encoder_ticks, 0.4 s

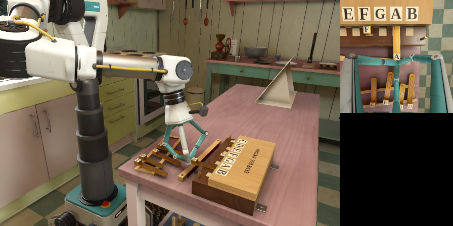R joints 68 47 -83 96 -120 72 -5, 576 -184 27, 28 -1 -96, -53 -84 -14, 0, tips 0 -4 167, 5 4 167, -5 3 168. Torso joints 411. Base. Camera 804 -779 438, -42 84 -35, 89 45 1
2820,2583,1109,3138,685,2873,1991,0,0,-4,167,5,4,167,-5,3,168,411,0,0,2048

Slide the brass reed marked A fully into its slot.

2832,2530,1123,3005,710,2853,1908,3,0,6,160,-8,-5,159,9,-5,159,411,0,0,2048
